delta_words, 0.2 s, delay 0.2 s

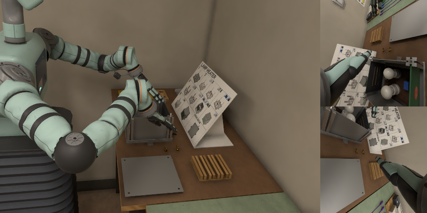R 27 532 781, 6 96 -27, 74 14 66, 25, tips 46 87 63, 23 121 81, 4 129 85. L -33 519 1075, -4 96 28, -92 -15 36, 25, tips 47 -87 63, 23 -121 82, 4 -129 86. Base. Camera 708, 4 46 89, 100 -8 0

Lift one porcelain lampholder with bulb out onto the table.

R up 9 away 70 tipaway 8 cw 13 open 1t501500500i499500499m500501500 L right 7 down 6 away 36 tipnear 8 ccw 14 tipright 3t501500500i500500499m500499500 B500500500
